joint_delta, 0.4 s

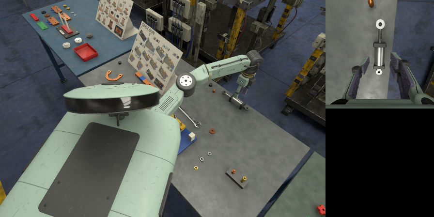R joints 18 107 96 42 -106 -99 61, 745 -435 93, 0 0 -100, 85 -53 0, 54. Torso joints 613. Base. Camera -180 -233 1005, 59 17 -79, 28 -96 0

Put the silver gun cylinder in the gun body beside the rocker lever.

R486470497541518530481500 B500500500
